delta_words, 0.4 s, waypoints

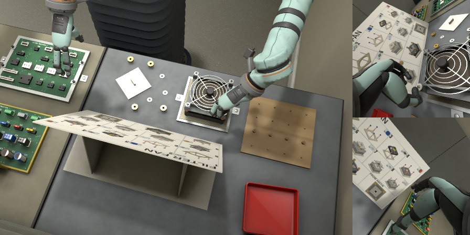R -252 688 459, 0 100 0, -25 0 -97, 81, tips 13 -10 103, 18 89 104, 3 90 105. L 130 836 376, 0 100 0, 87 0 50, 13, tips 15 -21 90, 14 -58 91, 6 -36 62. Base. Camera 933, 0 92 39, 100 0 0

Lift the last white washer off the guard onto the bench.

R near 1 tipaway 0 L left 1 down 20 away 1 tipaway 0 open 1t500500500i500500500m500500500 B500500500
